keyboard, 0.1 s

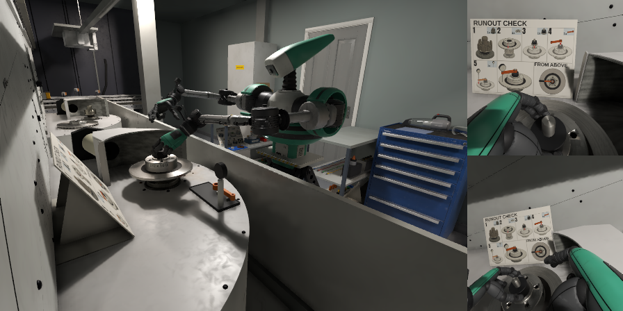R -324 197 1151, 33 64 -69, -89 -2 -45, 96, tips 15 -12 123, 23 103 125, 6 107 125, -10 41 66, -22 39 60. L -313 321 1005, -51 81 29, 52 2 85, 48, tips 18 -14 125, 24 -77 125, 6 -77 124, -10 -43 56, -22 -42 51. Base. Camera 1415, 0 31 95, 100 -2 0

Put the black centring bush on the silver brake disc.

R> thumb -1 3 0 index 0 -3 0 middle 0 -2 0 L> r2 x15 thumb 0 7 2 index 0 -3 1 middle 0 -3 1
